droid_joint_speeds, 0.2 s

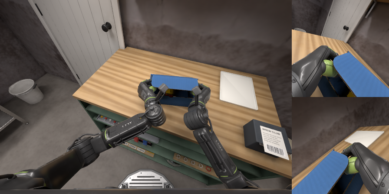R joints 3 20 -23 124 -40 -69 125, 510 -231 120, 90 22 -38, 28 -96 10, 0, tips 19 44 121, 20 62 127, 5 56 126, -12 54 120, -27 60 109. L joints 31 4 -63 100 -42 -85 140, 536 -37 115, 81 -43 -39, -51 -86 -11, 0, tips 20 -44 122, 22 -61 128, 4 -55 126, -12 -54 120, -25 -58 109. Torso joints 457. Base. Head 0 52. Camera 95 -1 559, 62 0 -78, 0 -100 0

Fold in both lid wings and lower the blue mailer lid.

[0.00, 0.01, 0.01, 0.01, 0.02, 0.00, 0.00, 1.00, 0.000, 0.000, 0.000, 0.000, 0.000, 0.000, 0.000, 0.000, 0.000, 0.000, 0.000, 0.000, 0.000, 0.000, 0.000, 0.00, 0.02, 0.01, 0.03, 0.01, 0.00, -0.01, 1.00, 0.000, 0.000, 0.000, 0.000, 0.000, 0.000, 0.000, 0.000, 0.000, 0.000, 0.000, 0.000, 0.000, 0.000, 0.000, -0.001, 0.000, 0.000, 0.00, 0.00, 0.00]
